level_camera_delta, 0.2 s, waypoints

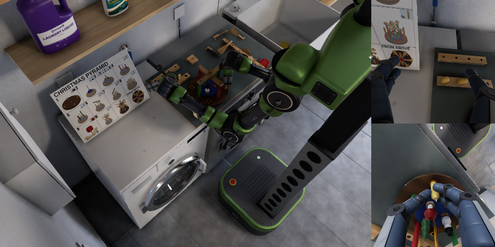R 231 1256 1006, 2 100 -6, 6 -6 -100, 1, tips 0 -10 145, 12 8 146, -12 9 146. L -120 1203 970, -48 71 52, 73 0 68, 119, tips 0 69 146, 12 -68 147, -12 -68 146. Base. Camera 2198, 1 86 51, 100 -1 0

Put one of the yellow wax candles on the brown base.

R500502500498500500499t500499500i500501501m500501501 L504500502495510515477t500488500i500513500m500513500 B500500500
